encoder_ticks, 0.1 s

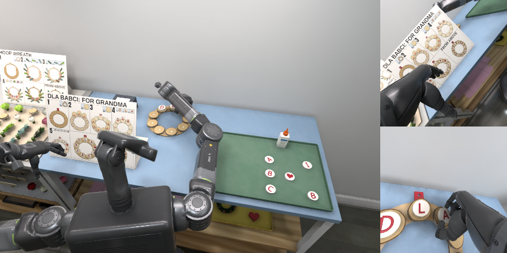R joints 106 20 -71 58 41 -100 80, 735 -227 20, 0 0 -100, 62 -78 0, 22, tips 16 21 107, 17 71 108, 6 44 66, -10 42 58, -21 40 53. L joints 103 96 -40 130 120 -84 6, 340 310 146, 3 -3 -100, -79 61 -4, 96, tips 15 12 123, 21 -106 124, 4 -106 125, -13 -107 122, -28 -104 102. Torso joints 107. Base. Camera -246 -168 880, 70 -7 -71, -11 -99 -1
3250,2270,1238,2704,2515,905,2954,22,16,21,107,17,71,108,6,44,66,-10,42,58,-21,40,53,3225,3144,1592,3527,3414,1090,2118,96,15,12,123,21,-106,124,4,-106,125,-13,-107,122,-28,-104,102,107,0,0,2048

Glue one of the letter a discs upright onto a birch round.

3242,2271,1238,2707,2511,910,2959,19,16,23,106,17,69,107,6,44,66,-10,42,59,-21,40,54,3226,3144,1592,3527,3414,1090,2118,96,15,12,123,21,-106,124,4,-106,125,-13,-107,122,-28,-104,102,107,0,0,2048
